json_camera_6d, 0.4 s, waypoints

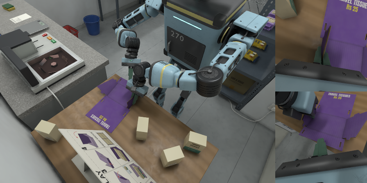R -44 -79 954, -7 98 17, -100 -6 -1, 0. L -25 57 890, -23 80 55, -83 -46 33, 2. Base. Camera 1644, 3 -62 -79
{"right": {"position": [-0.044, -0.079, 0.954], "rotation": [0.003, 0.174, -0.985, -0.998, -0.064, -0.015], "gripper": 0.000}, "left": {"position": [-0.025, 0.057, 0.890], "rotation": [-0.514, 0.376, -0.771, -0.826, -0.461, 0.325], "gripper": 0.002}, "base": [0.000, 0.000, 0.000]}

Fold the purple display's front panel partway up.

{"right": {"position": [0.013, -0.061, 0.975], "rotation": [0.141, 0.097, -0.985, -0.986, 0.105, -0.130], "gripper": 0.000}, "left": {"position": [-0.025, 0.060, 0.893], "rotation": [-0.522, 0.395, -0.756, -0.824, -0.462, 0.328], "gripper": 0.000}, "base": [0.000, 0.000, 0.000]}
